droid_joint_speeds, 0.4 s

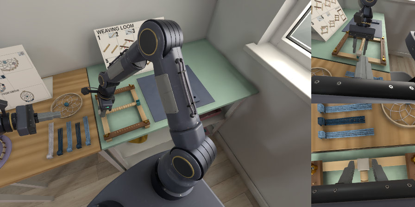R joints -10 46 1 98 6 30 -73, 506 -32 60, 10 41 -90, 97 -23 0, 40. L joints 33 46 32 85 24 68 67, 505 122 181, -8 -91 -41, -100 9 0, 0. Torso joints 481. Base. Head -35 56. Camera 32 -40 702, 46 -32 -83, -57 -82 0

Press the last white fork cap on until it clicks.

[-0.04, -0.10, -0.02, 0.00, -0.01, 0.09, 0.06, 0.64, 0.00, 0.00, 0.00, 0.00, 0.00, 0.00, 0.00, 1.00, 0.001, 0.000, 0.000, 0.000, 0.00, 0.00]
